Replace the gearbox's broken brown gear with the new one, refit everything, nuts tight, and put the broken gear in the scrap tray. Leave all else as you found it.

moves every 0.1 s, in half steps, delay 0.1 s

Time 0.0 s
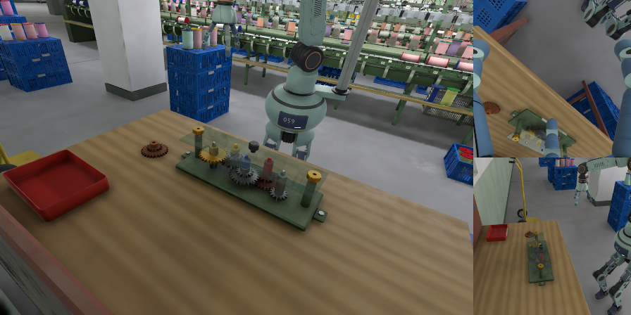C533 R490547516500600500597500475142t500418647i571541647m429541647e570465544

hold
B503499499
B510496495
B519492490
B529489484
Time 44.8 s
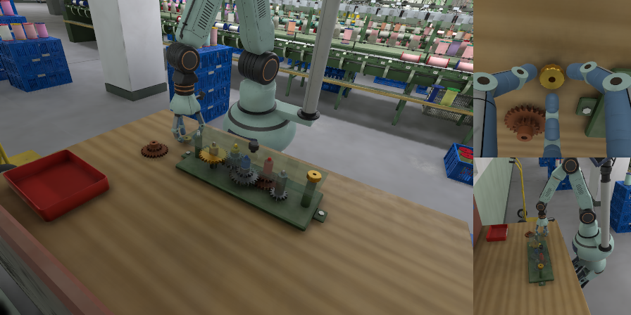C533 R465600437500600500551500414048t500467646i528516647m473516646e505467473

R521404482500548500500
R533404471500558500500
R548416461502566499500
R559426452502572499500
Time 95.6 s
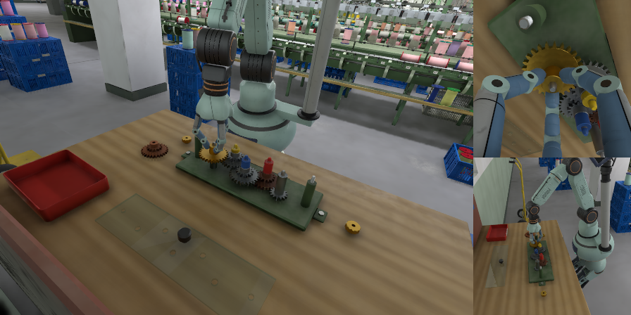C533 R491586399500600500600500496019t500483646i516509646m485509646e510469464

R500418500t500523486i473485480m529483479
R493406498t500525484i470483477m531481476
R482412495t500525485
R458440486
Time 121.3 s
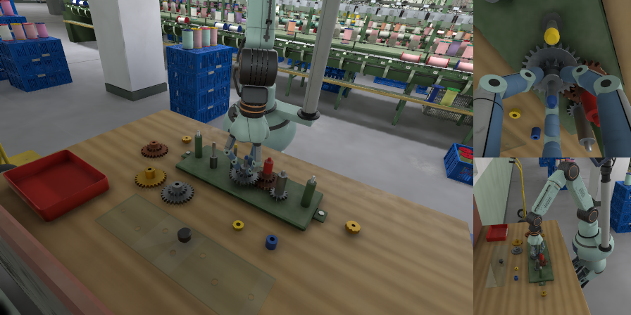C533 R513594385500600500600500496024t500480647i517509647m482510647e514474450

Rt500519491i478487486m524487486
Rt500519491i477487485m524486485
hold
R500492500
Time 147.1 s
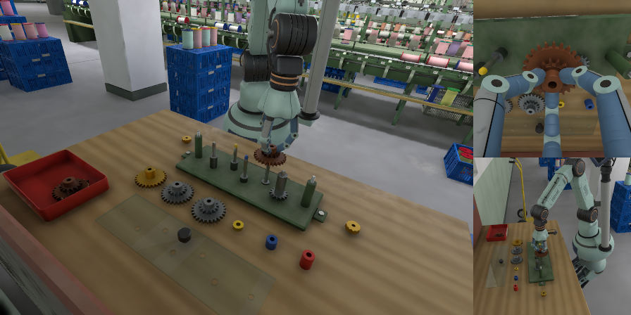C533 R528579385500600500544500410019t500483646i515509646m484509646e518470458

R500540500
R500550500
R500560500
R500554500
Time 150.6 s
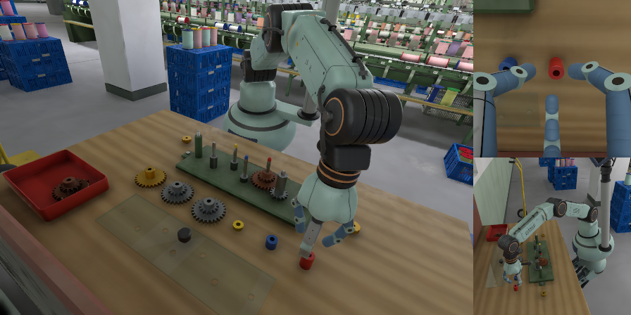C533 R544595326500600501547500412043t500470646i525515646m475515646e531518410

R500510494
hold
hold
hold
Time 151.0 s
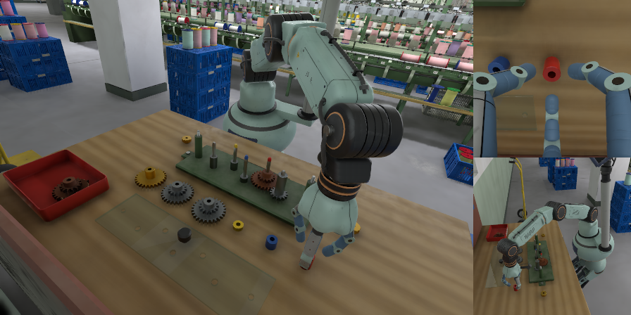C533 R544597325500600500547500412043t500470646i525515646m475514646e531519410

R500508503t500505500i496498500m504498500
R501518502
R500522500t500505500i496498500m504498500
R500522500t500505500i496498500m504498500
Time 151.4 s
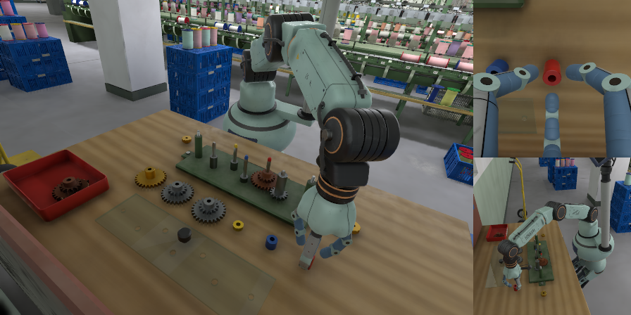C533 R544600326500600500547500412035t500475646i522513646m478513646e531520410

R500516500t500505500i496498500m504498500
R500510500t500505500i496498500m504498500
R500504500t500505500i496497500m504498500
Rt500505500i496497500m504498500
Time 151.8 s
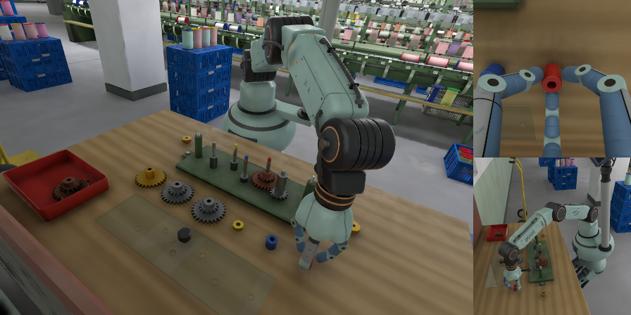C533 R544603326500600500547500412025t500481647i518511647m482511646e531521409

Rt500505500i496497500m504498500
Rt500500499i499500500m502499500
Rt500504498i494496497m506496497
Rt500509495i488493493m512493493
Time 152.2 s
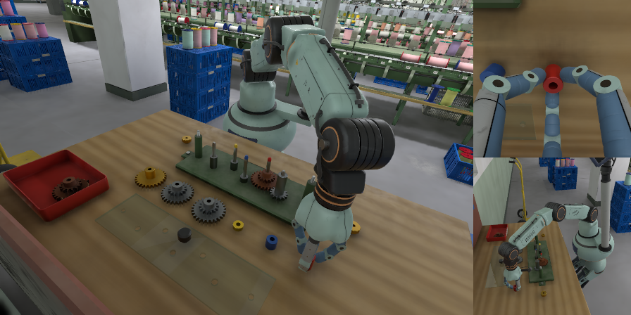C533 R544603326500600500547500412021t500483646i516509647m484510647e531521409

Rt500513494i483490490m516490490
Ri484491491m515491491
R500498500m515492492
R500488500
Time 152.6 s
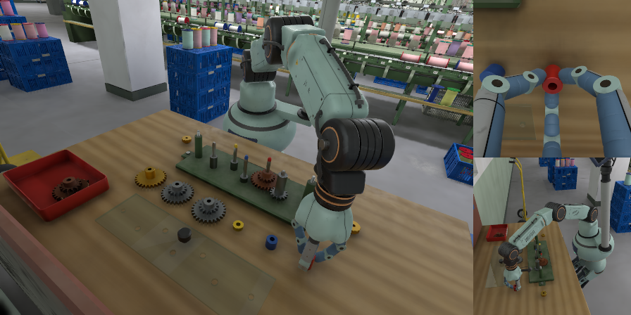C533 R544603326500600500547500412018t500484646i515509646m485508646e531520409

R498474504i485491492
R494458521
R490444540
R483438560
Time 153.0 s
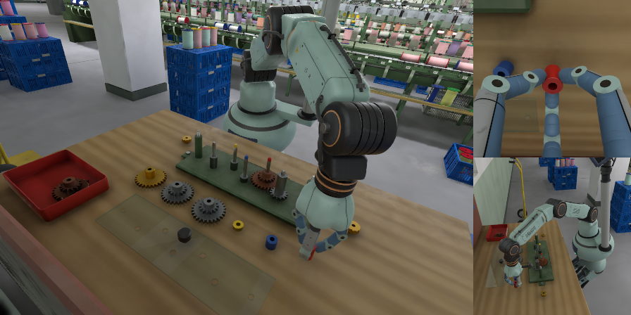C533 R543594330500600500547500412018t500484646i515509646m485509646e530511414

R481440575
R477446583
R477452586
R475454590
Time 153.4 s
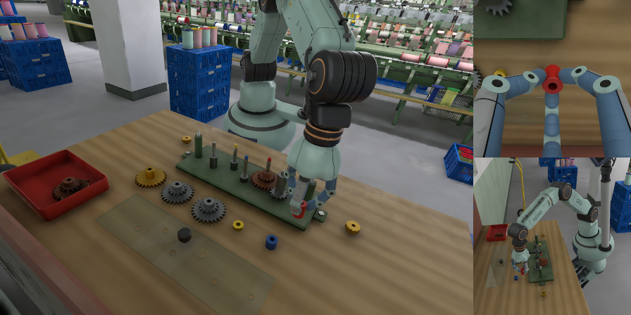C533 R538582347500600499547499412018t500484646i515509646m485509646e525490429

R474456592
R475462590
R477468592
R477478592
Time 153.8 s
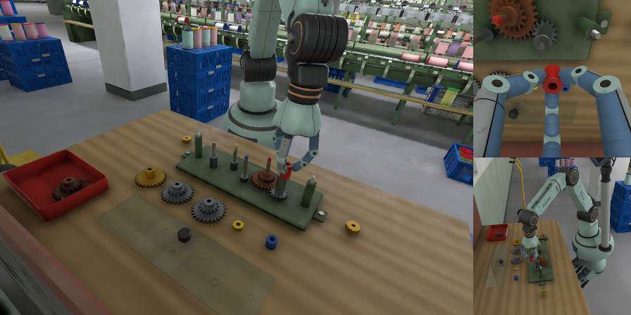C533 R533574368500600499547499412018t500484646i515509646m485509646e521476447

R477488583
R481500567
R485512550
R492520528
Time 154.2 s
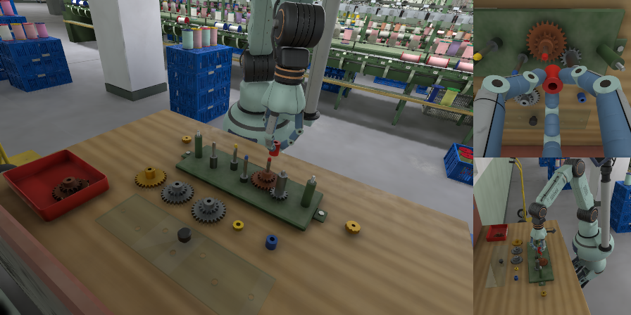C533 R529574383500600499547500412018t500484646i515509646m485509646e518470459

R498520513
R500512503
hold
R500500500
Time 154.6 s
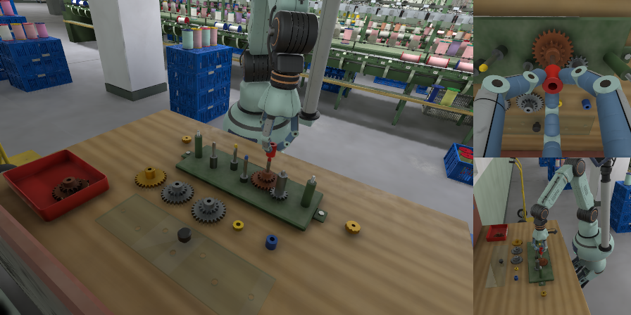C533 R528577385500600500547500412018t500484646i515509646m485509646e518470459

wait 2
R500502500
R500506500i486490491
R500512500
R500520500
R500530500
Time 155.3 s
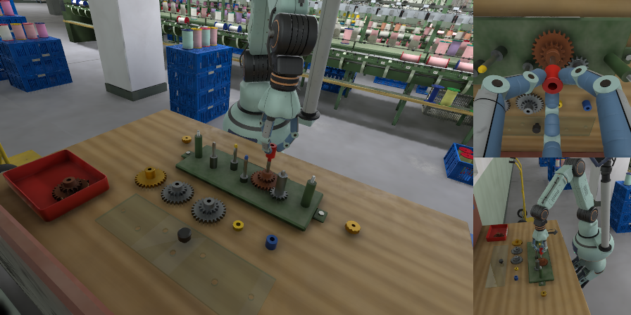C533 R528578385500600500547500412018t500484646i515508646m485509646e518470457

R500534500
R500536500
R500536500
R501528502
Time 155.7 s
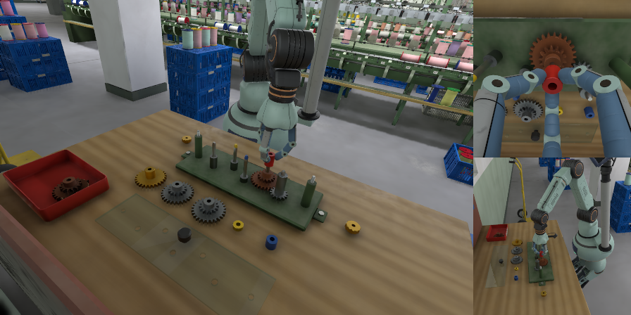C533 R528586385500600500547500412018t500484646i515508646m485509646e518472453

R501520502
hold
R498504501
hold
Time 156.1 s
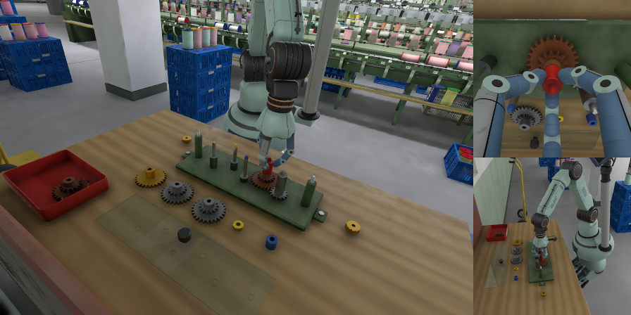C533 R528589385500600500547500412018t500484646i515508646m485509646e519473452

R501500502
Rt500509496i489493495m511494495
Rt500503499i496498499m504498499
R500502500t500499500i501500500m499500500
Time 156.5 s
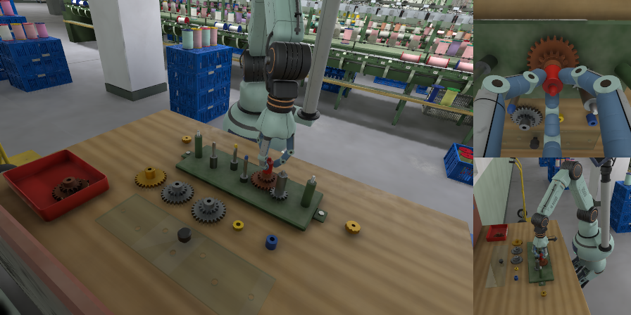C533 R528589385500600500547500412019t500484646i515509646m484509646e519473452

Rt500497500i503501500m498501500
R500498500t500495500i505502500m496502500
R500482500t500486500i511506500m490506500
R500462500500498500500t500488500i509505500m490506500
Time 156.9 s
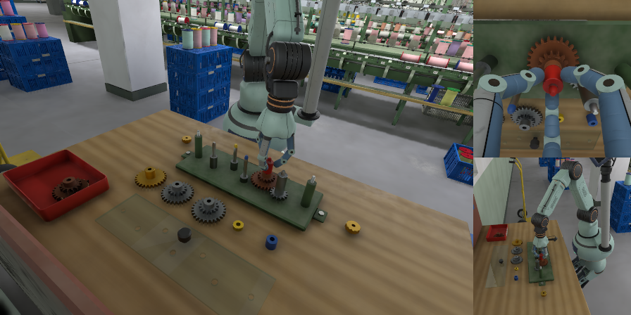C533 R528588385500600500547500412030t500477646i520511646m480511646e518472453

R495450497500490500500t500492500m493504500
R485448489500480500500m498501500
R461466470500468500500
R438486453500456500500
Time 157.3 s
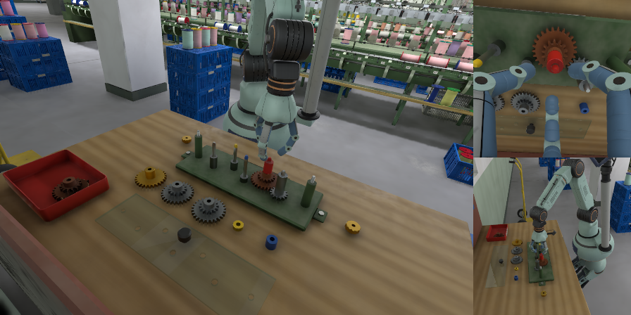C533 R524578382500600500559500420045t500469646i526515646m474515646e517471456

R426508445500444500500
R422520444500436500500
R424530444500434500500
R426538445500436500500
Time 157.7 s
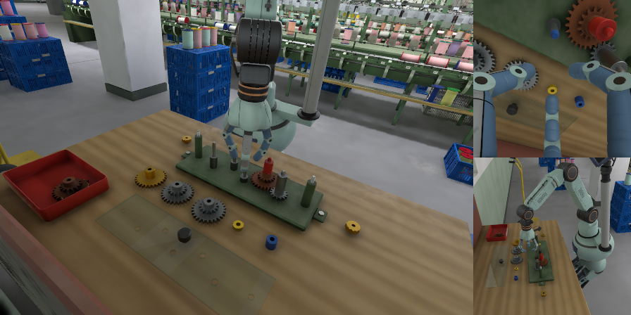C533 R508582370501600500589499454045t500469646i527515646m474515646e512478445

R433544450498442501500
R441546456498450501500
R455544467498462501500
R469542477498474501500
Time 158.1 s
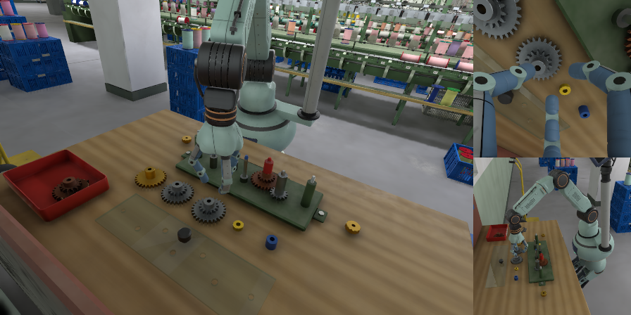C533 R495591360501600501599499490045t500469646i527515646m474515646e507487435

R483532486498486501500
R492522494
R497512500
hold
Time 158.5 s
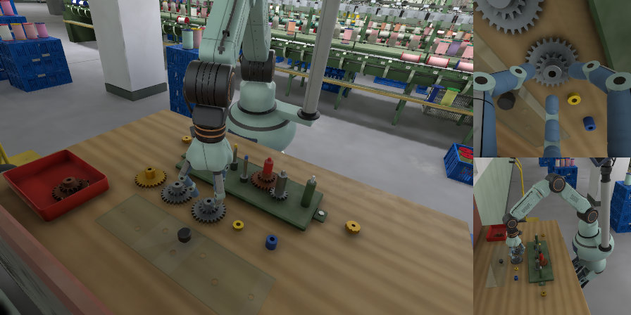C533 R492596358500600500600500496045t500469646i527515646m474515646e506490432

hold
hold
R502508499t500504500i496498500m504498500
R502516499
R500520500t500504500m504498500
